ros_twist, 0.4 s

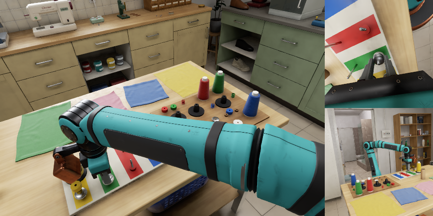R 451 114 52, 0 0 -100, -91 41 0, 29. Camera 68 211 579, 58 -53 -63, -71 -71 -6

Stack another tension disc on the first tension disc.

twist: {linear: {x: -0.001, y: 0.000, z: -0.020}, angular: {x: 0.00, y: 0.00, z: 0.00}}
gripper: {position: 0.019}
